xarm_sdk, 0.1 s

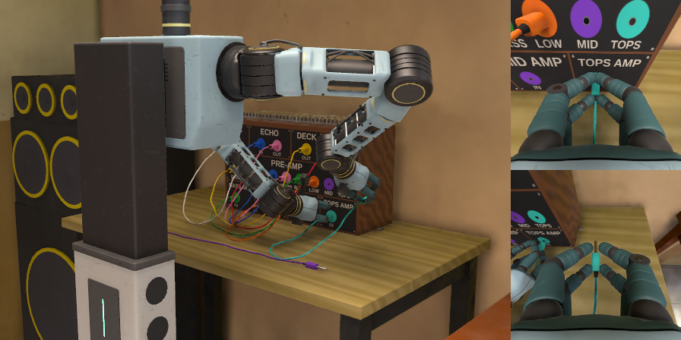R 497 -211 157, 82 6 -57, 5 -100 -3, 7, tips 19 -11 131, 19 12 131, -19 12 131, -19 -12 131. L 563 -29 63, 95 0 -31, 0 -100 0, 0, tips 19 5 131, 19 -7 132, -19 -9 130, -19 8 131. Base. Camera -918 -1090 511, 74 65 -18, 66 -75 0
right.set_servo_cartesian([497.2, -211.0, 156.9, -176.5, -55.1, 0.2])
right.set_gripper_position(52)
right.move_thumb(18.6, -11.5, 131.1)
right.move_index(18.6, 11.6, 131.3)
right.move_middle(-18.6, 11.9, 131.2)
right.move_ring(-18.6, -11.9, 131.3)
left.set_servo_cartesian([563.5, -29.1, 62.9, 179.5, -72.0, 0.6])
left.set_gripper_position(0)
left.move_thumb(18.5, 4.7, 131.0)
left.move_index(18.6, -6.7, 131.7)
left.move_middle(-18.6, -8.9, 130.5)
left.move_ring(-18.6, 8.3, 130.6)
base.move(0.0, 0.0, 0.0)

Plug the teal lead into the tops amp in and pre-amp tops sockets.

right.set_servo_cartesian([497.4, -211.1, 156.8, -176.5, -55.0, 0.1])
right.move_index(18.6, 11.6, 131.2)
right.move_middle(-18.6, -14.1, 117.2)
right.move_ring(-18.6, 14.0, 117.2)
left.set_servo_cartesian([564.4, -29.0, 62.7, 179.4, -72.1, 0.7])
left.set_gripper_position(52)
left.move_thumb(18.5, 11.1, 130.7)
left.move_index(18.6, -10.9, 130.7)
left.move_middle(-18.6, -12.6, 131.4)
left.move_ring(-18.6, 12.4, 131.6)
base.move(0.0, 0.1, 0.0)
